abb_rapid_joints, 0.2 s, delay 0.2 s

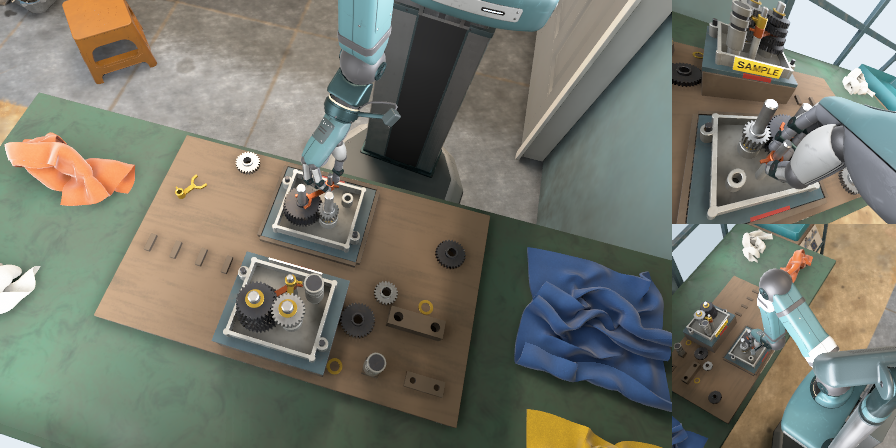R joints 14 49 136 -44 23, 470 -71 106, 13 21 -97, 85 -53 -1, 10, tips 15 33 124, 25 58 126, 6 57 125. Torso joints 781. Base. Camera 864 81 858, -38 -13 -92, -38 93 3
MoveAbsJ [13.6,48.6,136.0,-43.6,23.3], vmax, fine, tool0;
g_MoveTo 9.9;
Set_thumb [15.4,32.7,124.0];
Set_index [24.5,58.1,126.0];
Set_middle [5.8,57.2,125.3];
Set_torso [781.3];
Set_base [0.0,0.0,0.0];

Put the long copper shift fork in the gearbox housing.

MoveAbsJ [13.5,48.9,135.9,-43.5,23.4], vmax, fine, tool0;
g_MoveTo 17.1;
Set_thumb [15.3,30.8,124.0];
Set_index [23.6,62.7,126.0];
Set_middle [5.8,62.2,125.3];
